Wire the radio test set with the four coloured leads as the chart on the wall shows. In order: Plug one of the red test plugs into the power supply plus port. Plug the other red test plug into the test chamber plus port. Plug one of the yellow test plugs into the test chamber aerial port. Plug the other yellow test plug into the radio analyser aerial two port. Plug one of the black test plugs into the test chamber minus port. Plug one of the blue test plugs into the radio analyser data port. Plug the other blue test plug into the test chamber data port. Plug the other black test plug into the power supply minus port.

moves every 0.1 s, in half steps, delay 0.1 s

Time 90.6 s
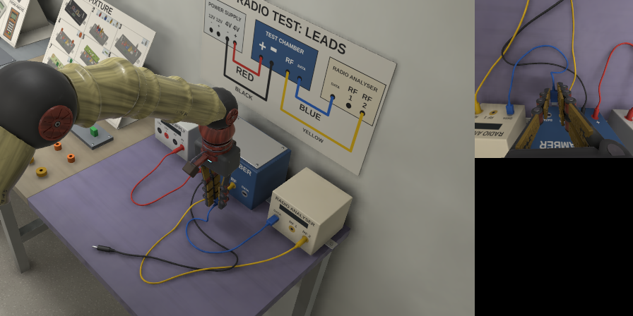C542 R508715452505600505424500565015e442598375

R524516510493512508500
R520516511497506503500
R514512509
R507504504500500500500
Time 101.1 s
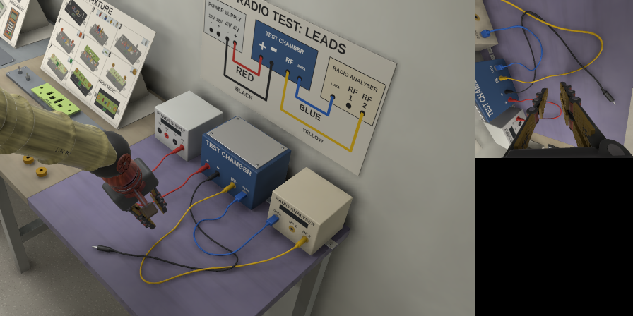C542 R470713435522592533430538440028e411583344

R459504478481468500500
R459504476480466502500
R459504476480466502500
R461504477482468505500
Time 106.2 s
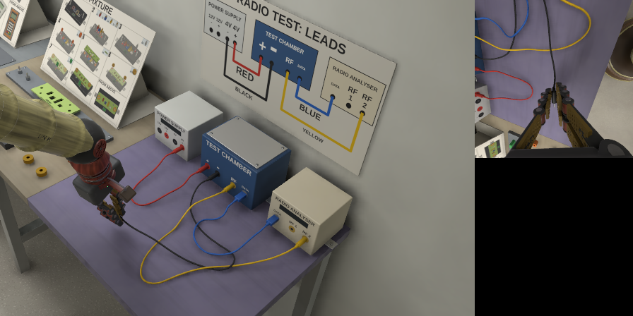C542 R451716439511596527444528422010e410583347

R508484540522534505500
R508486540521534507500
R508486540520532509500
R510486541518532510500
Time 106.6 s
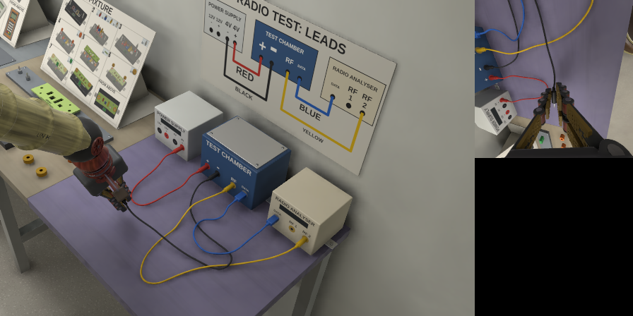C542 R453714448516591537426536443010e410583348

R510486541517534512500
R510488541515534513500
R507490542515532513500
R507492542512532514500
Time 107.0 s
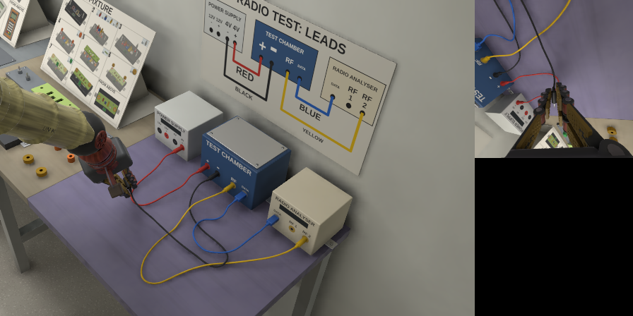C542 R455712457518588543412534467010e411584352

R508492540512532516500
R510492541509532518500
R509494543507534519500
R507496542505534518500
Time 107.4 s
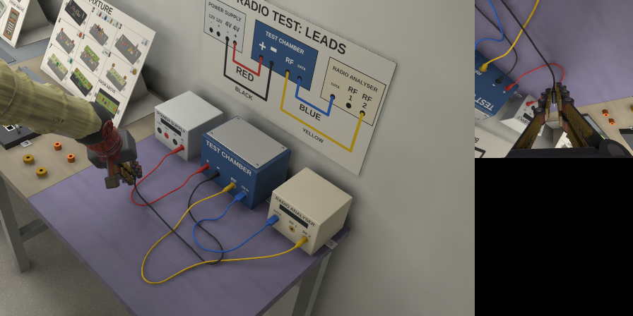C542 R457711467518588544404525490010e413586357

R507498542502534520500
R508500540500532519500
R509500538498532520500
R509500538496532520500
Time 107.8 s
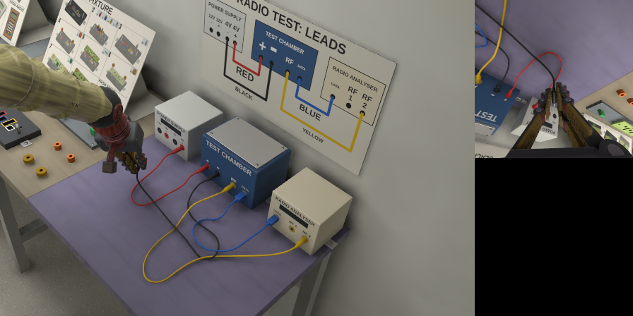C542 R458712476516590540402511514010e416589366

R509502538492532518500
R507504538490532518500
R507504536488532517500
R505504535486532517500
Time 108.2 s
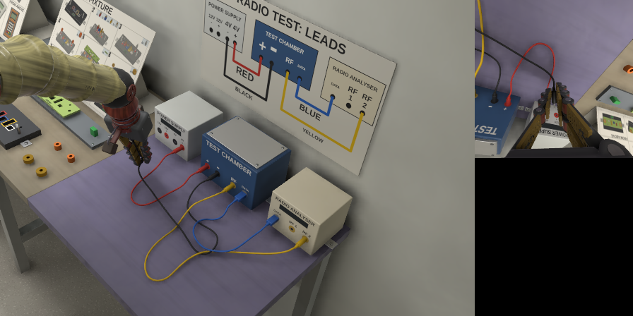C542 R460713484512594531407500537010e419593377

R506504533484532516500
R507504532482530515500
R507504530481528515500
R507504530479526514500
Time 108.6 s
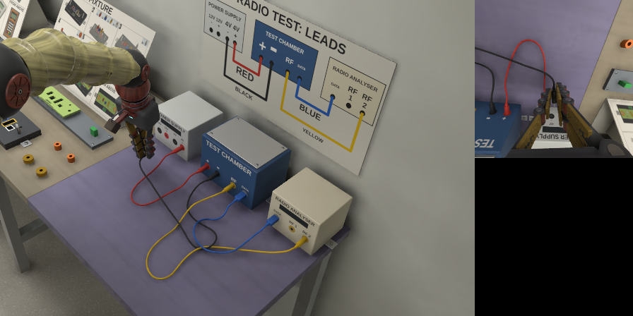C542 R462715492507598516418496557010e423600389

R508506528479524512500
R510512526483518507500
R514518521490512505500
R513516517495506503500
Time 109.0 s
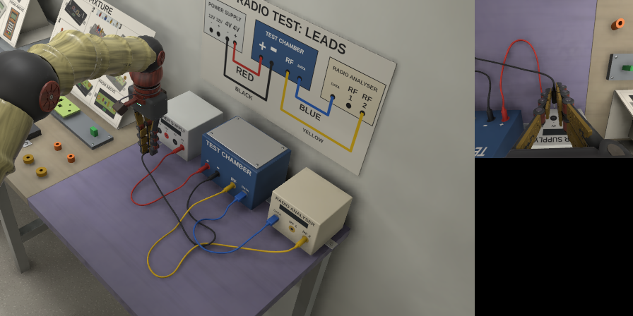C542 R464717498501600501428500569010e428611402

R513510511
R507504504
hold
hold
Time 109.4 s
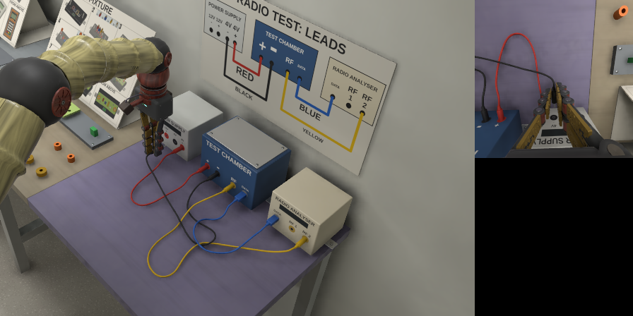C542 R466720500500600500429500571010e431616406

hold
R504496499
R510496503
R514496509499498502500
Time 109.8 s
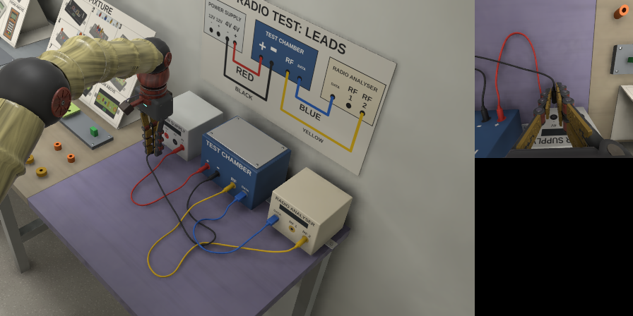C542 R466720501500600500429500571010e431616406

R519496512
R520498511
R518498510
R512496508
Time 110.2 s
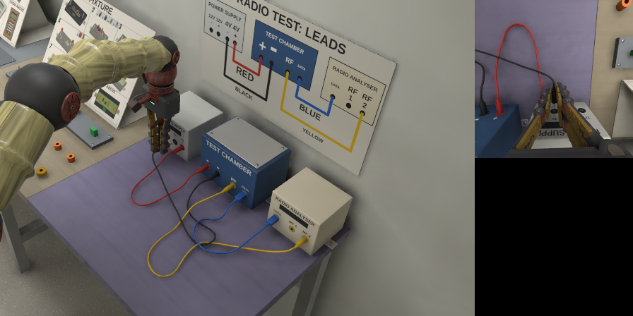C542 R470720503499600499429500570010e433620409

R508494507
R507496504
R508496507
R512496510
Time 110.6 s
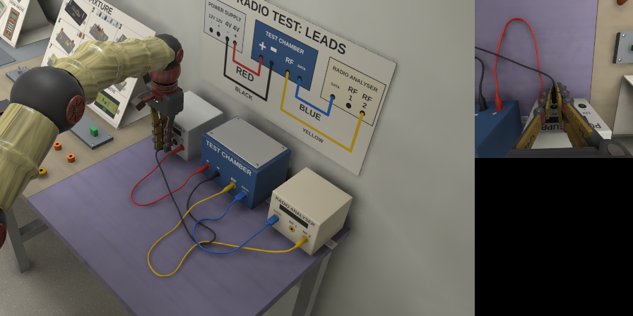C542 R472720505499600499429500570010e434622411

R515496511
R513496511
R512496510
hold
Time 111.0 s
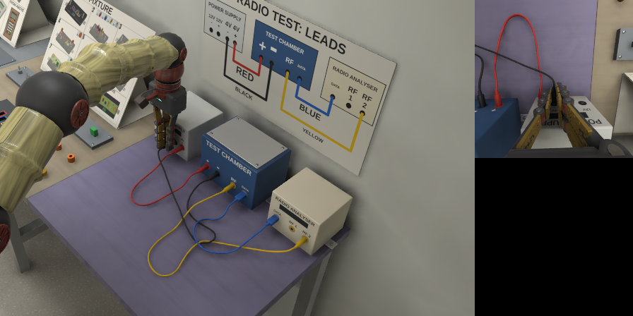C542 R473720507499600499429500570010e436625413

hold
R501496498
R497496495
hold
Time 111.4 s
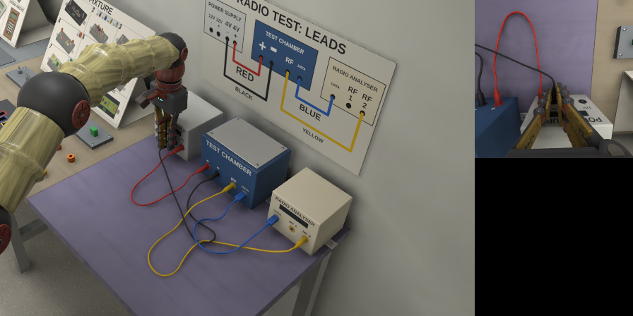C542 R474720507499600499429500570010e436626413

R497496495
hold
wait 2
R499496496500500500510
R499496497500500500509
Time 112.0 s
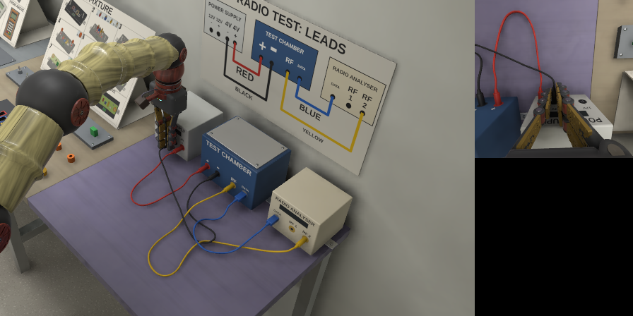C542 R474720507500600500428500570010e435624412

hold
hold
hold
hold
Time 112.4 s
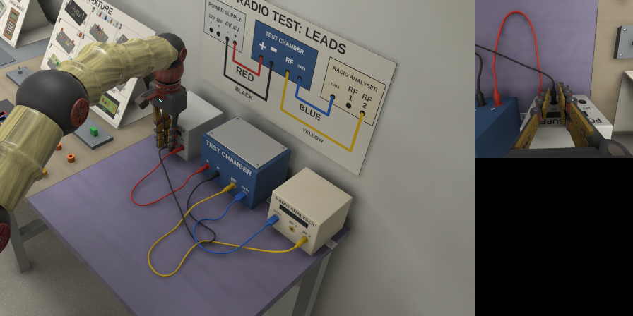C542 R474720507500600500428500570020e435624412

hold
hold
R499488496
R497478495
R494462492503500499500
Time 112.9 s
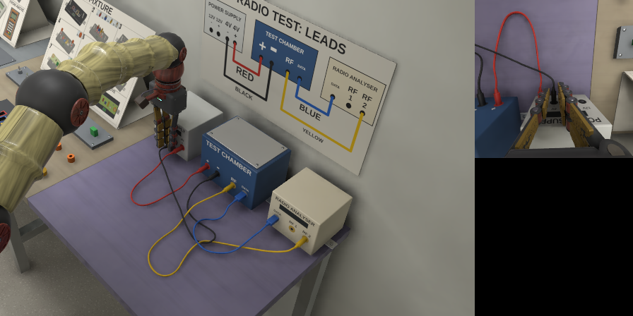C542 R474719507500600500428500570019e435624412

R490454486505500497540
R482448477511500497540
R472446468518500495540
R464446461524500491540
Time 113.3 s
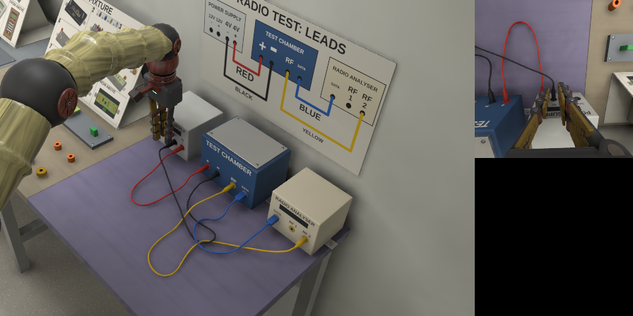C542 R471711504501600505428497570019e433616407

R458446455528500490540
R455450452531500489540
R455452452531500489535
R456452454530500491500
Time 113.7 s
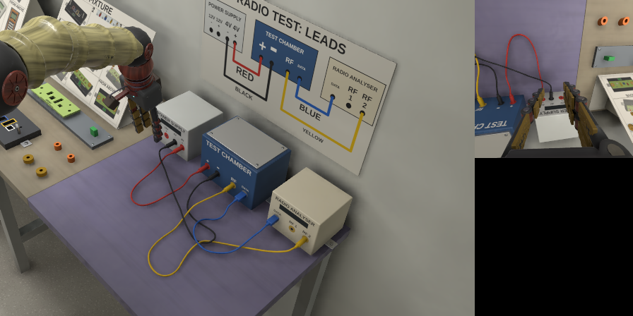C542 R462701496509596526428488568048e423598387

R461454458528500492500
R471466466521500494500
R482478477512500495500
R490490491
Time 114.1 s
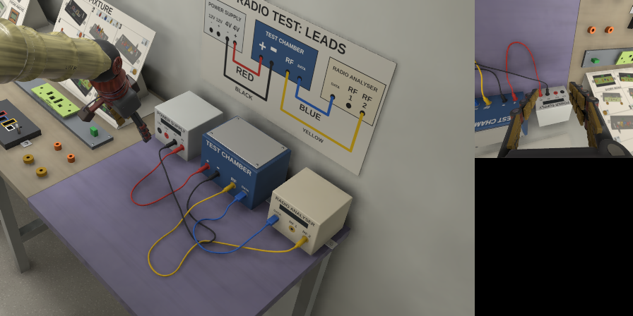C542 R455693488515589543427480565070e415587369

R497494497
hold
R499494496502500501500
hold
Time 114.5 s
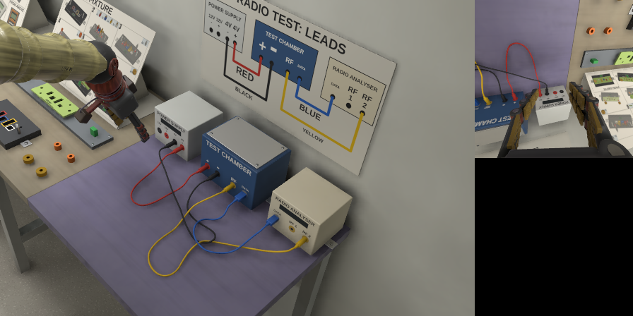C542 R454693488515589544427480565070e414587367

hold
hold
hold
R501496498
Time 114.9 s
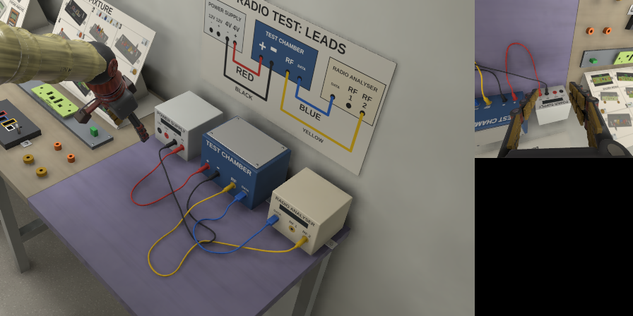C542 R454693488515588544427480565070e414586366

hold
hold
hold
hold
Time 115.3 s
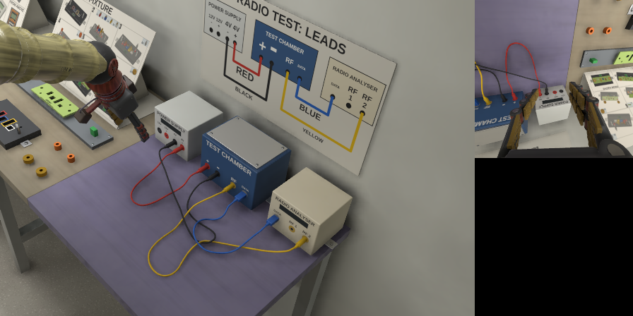C542 R454693488515588544427480565070e414586366

hold
hold
hold
hold
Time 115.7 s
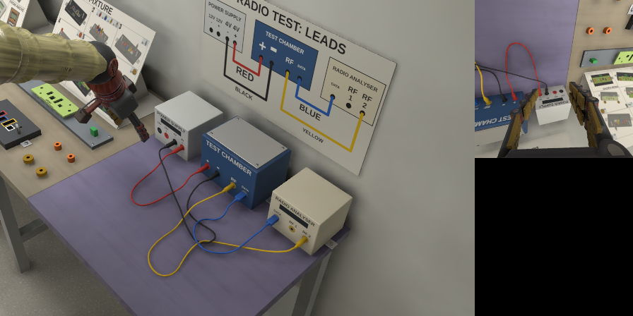C542 R454693488515588544427480565070e414586366

done
